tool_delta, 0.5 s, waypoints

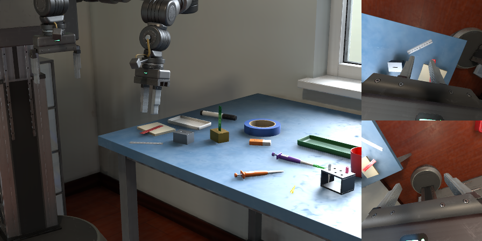R -360 331 1566, 0 100 0, -85 0 -53, 110. L -101 439 1585, -11 98 -18, -68 6 73, 38. Camera 533, -1 29 96, 100 2 0

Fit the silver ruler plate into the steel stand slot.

R500500500500500500500 L515489540487483582497
